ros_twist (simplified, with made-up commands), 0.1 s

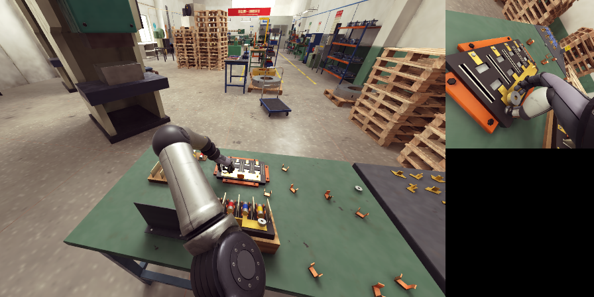R 148 -620 889, 0 0 -100, -100 -8 0, 35, tips 12 15 105, 20 63 105, 5 63 105, -8 34 54. Base. Head -80 38. Camera 66 -88 1456, 14 -78 -62, -98 -17 0

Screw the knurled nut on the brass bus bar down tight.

twist: {linear: {x: 0.002, y: 0.002, z: -0.005}, angular: {x: 0.09, y: 0.00, z: 1.96}}
gripper: {position: 0.035}
thumb: {thumb_x: 0.000, thumb_y: 0.000, thumb_z: 0.000}
index: {index_x: 0.000, index_y: 0.000, index_z: 0.000}
middle: {middle_x: 0.000, middle_y: 0.000, middle_z: 0.000}
ring: {ring_x: 0.000, ring_y: 0.000, ring_z: 0.014}
cmd_vel: {linear: {x: 0.000, y: 0.000}, angular: {z: 0.00}}
head: {pan: 0.00, tilt: 0.00}
